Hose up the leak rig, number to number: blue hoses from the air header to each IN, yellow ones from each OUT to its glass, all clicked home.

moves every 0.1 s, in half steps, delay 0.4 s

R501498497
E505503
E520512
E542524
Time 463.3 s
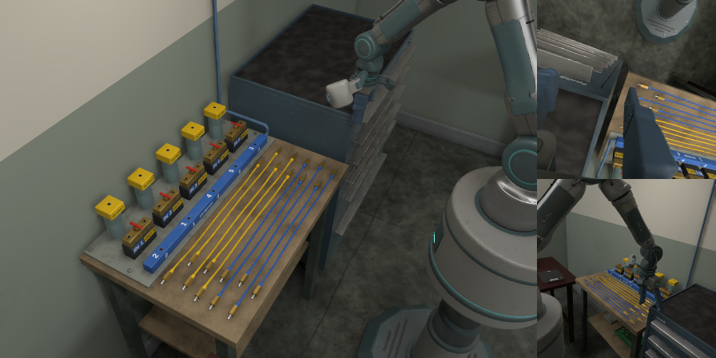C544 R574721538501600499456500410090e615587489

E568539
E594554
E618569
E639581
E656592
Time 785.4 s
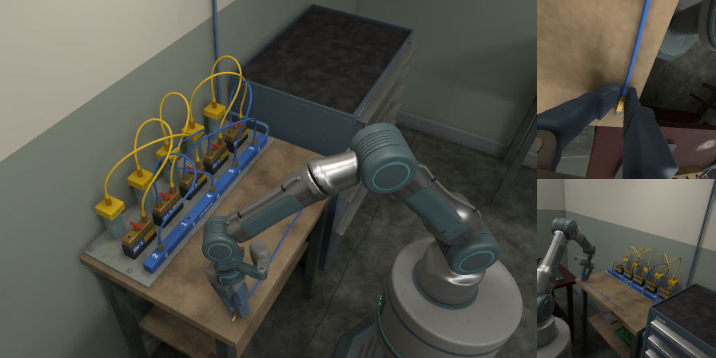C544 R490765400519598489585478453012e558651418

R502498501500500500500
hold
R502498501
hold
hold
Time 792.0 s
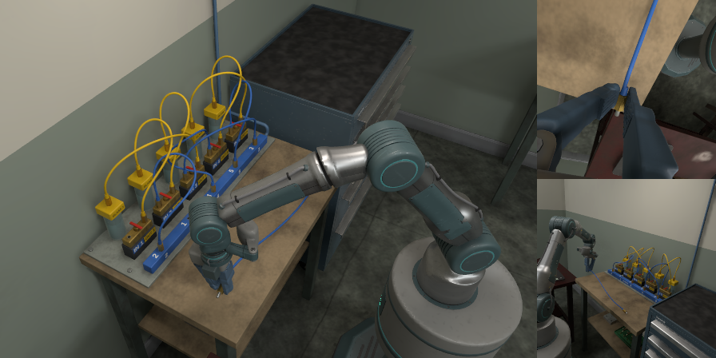C544 R479744406509599508594494466013e561649417

R396484506574464511500
R395500507575468508500
R394510514577472508500
R397514535578480511500
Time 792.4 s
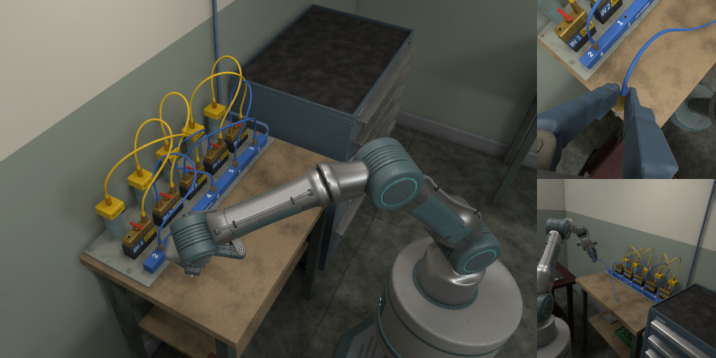C544 R460729412488587548599514500013e558654408

R403512565577486513500
R417506593569494512500
R436502612556500511500
R456500607538502507500
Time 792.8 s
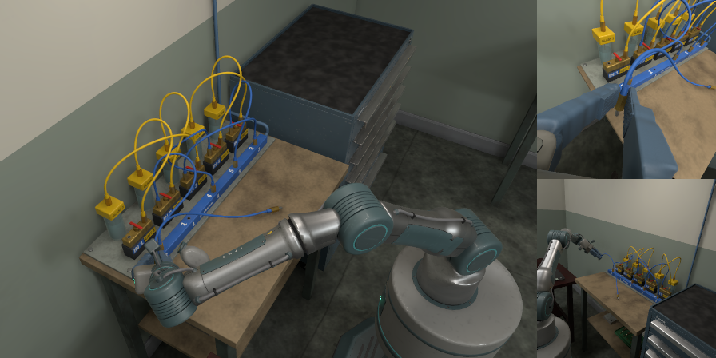C544 R438729414470552580595511529013e545674396

R470500587
R483500556
R492500531
R499500515
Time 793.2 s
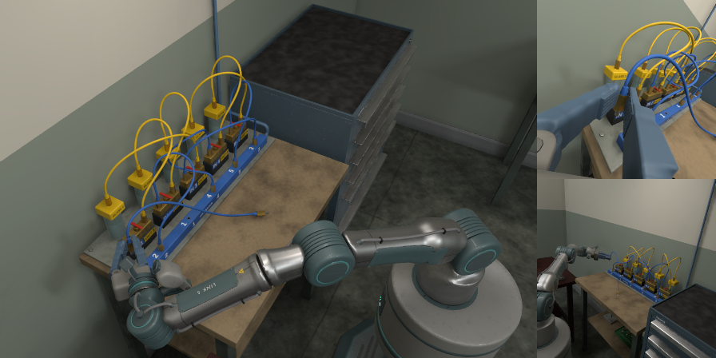C544 R420731431464509593593502536013e532701398

hold
hold
hold
hold
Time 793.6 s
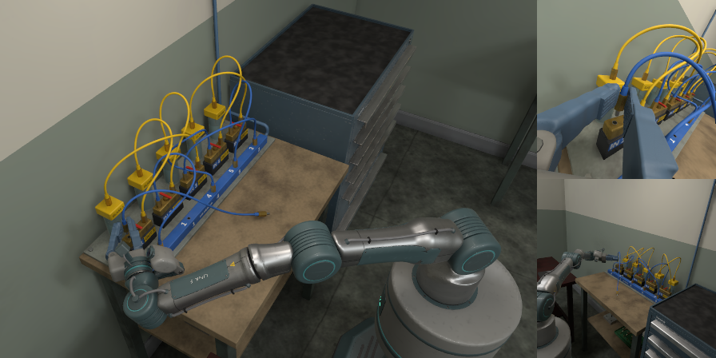C544 R415731444464501593593500536013e529708405

hold
hold
hold
R506496500
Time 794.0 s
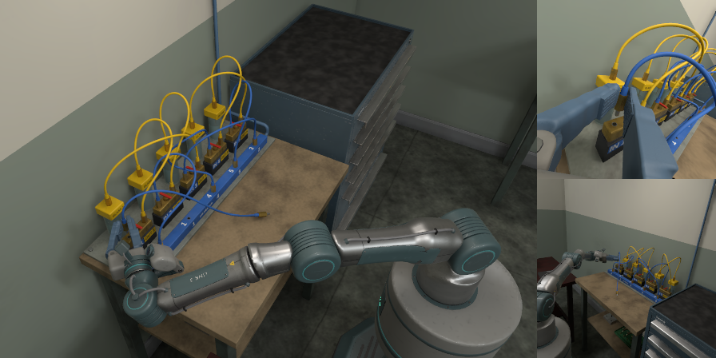C544 R415731445464501593593500536013e529708405

hold
hold
hold
R505510504
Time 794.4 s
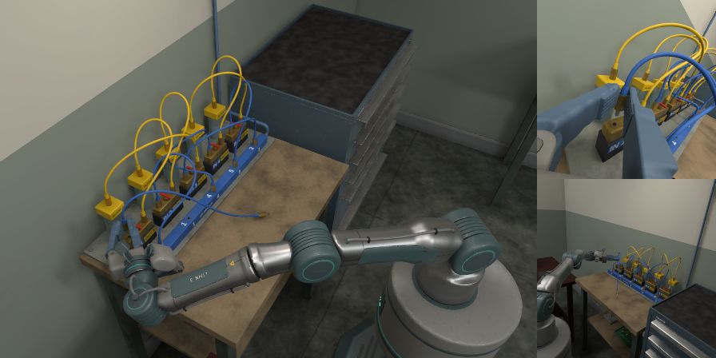C544 R415731445464501593593500536013e529708405

R504522506503500499500
R504526506
R505520504
R506516502
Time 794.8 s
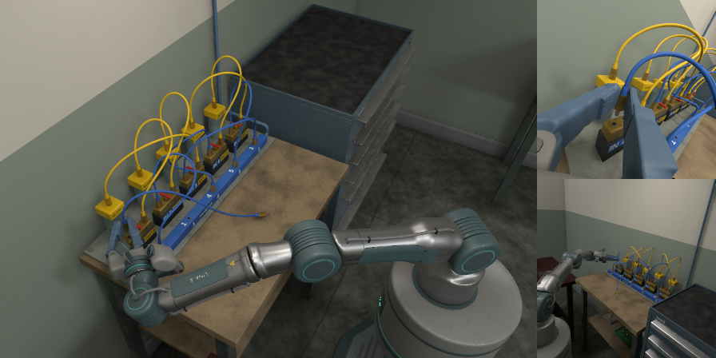C544 R415731444464501593593500536013e529707405

R504516501498500499500
R504512501
hold
hold
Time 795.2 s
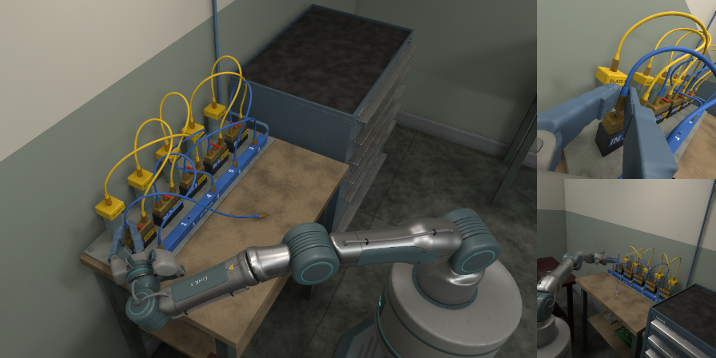C544 R416737445464500593593499536013e528710405

R506516500496500499500
R506524500
R504530501495500496500
R504534501
R504542501494500493500
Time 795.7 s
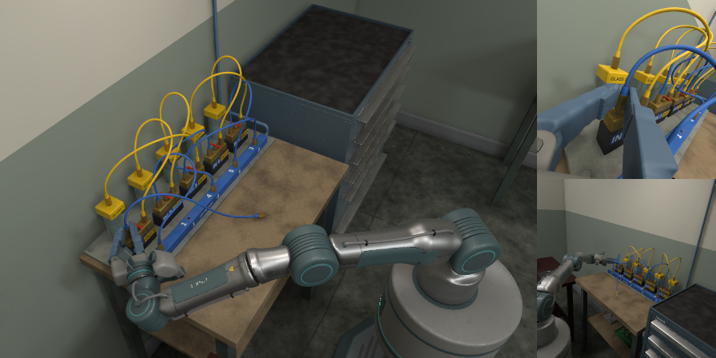C544 R415738445464500593593500536013e528712405

R504548501
R504548501
hold
hold
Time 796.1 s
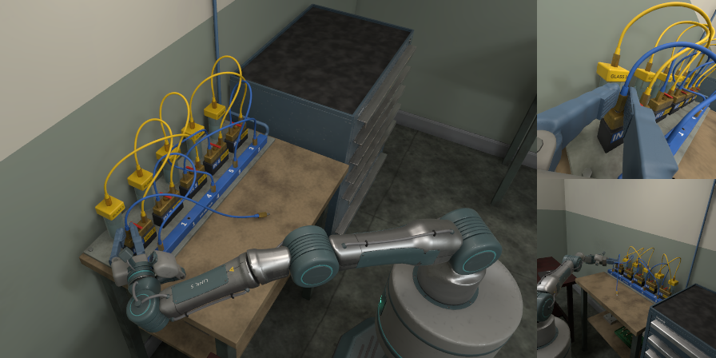C544 R415739445464501593593502536013e528713405

R504538501
R504526501498500493500
R504512500500500494500
R504500500501500496500
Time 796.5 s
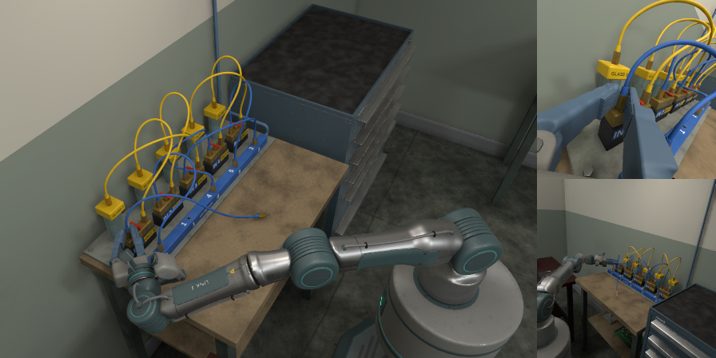C544 R415740445464501593593502536013e527715405

R506492500
R506490500503500499500
hold
hold
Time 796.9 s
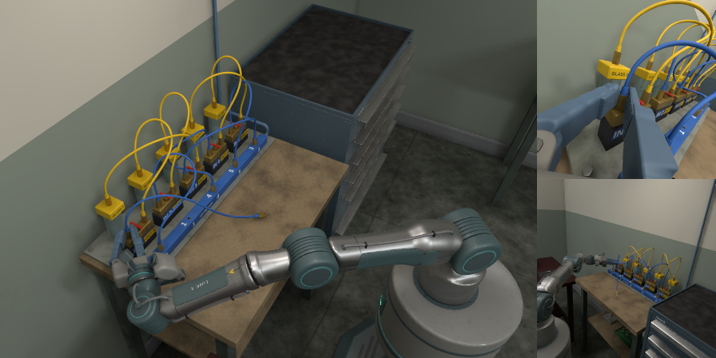C544 R415740445464501593593500536013e528714405

R506490500500500500517
hold
hold
hold
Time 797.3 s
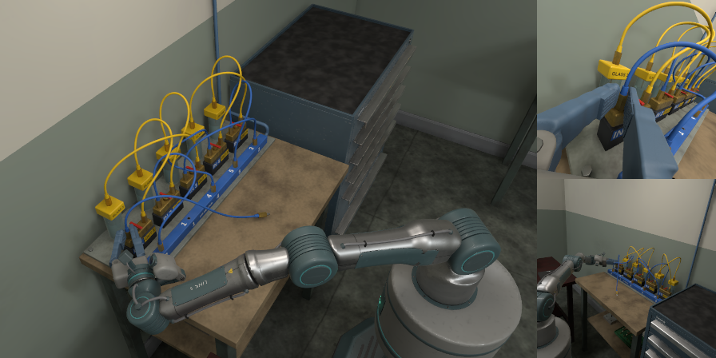C544 R415740445464500593593499536013e528712405

R506500496
R518496466
R532490429497500503500
R543478394486496509500
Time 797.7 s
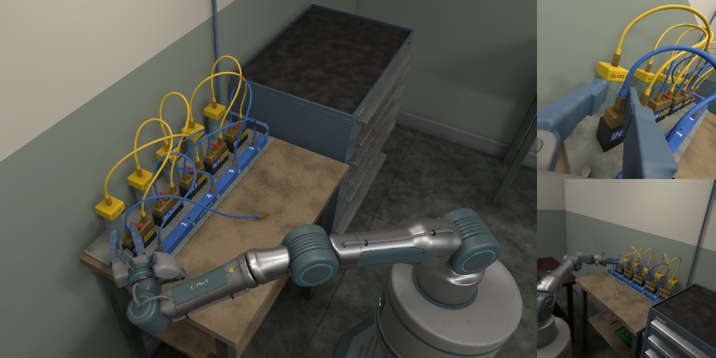C544 R416739445464500593593499536030e528711405

R553474381473494515500
R567468385454496527500
R582474405439502534500
R594480466432514538500
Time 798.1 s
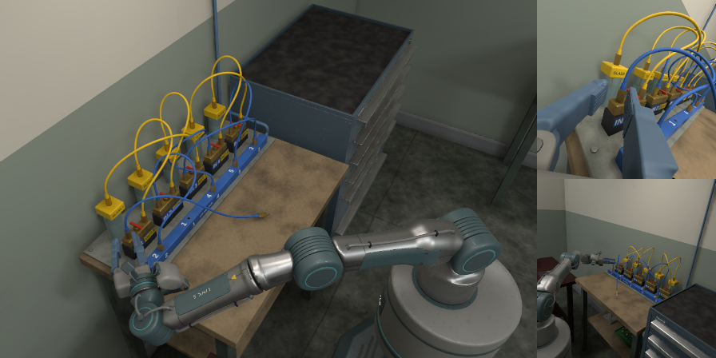C544 R419739435464501593593501536030e529709401

R599490527433530537500
R589502566435542537500
R576506573439548539500
R566506571444552540500
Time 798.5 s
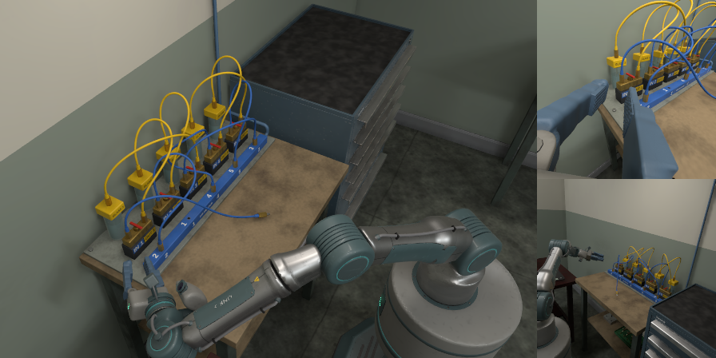C544 R434733413459523588589532533030e540687391

R561504568447556539500
R559504563450558539500
R556504561454560539500
R556502558458562537500
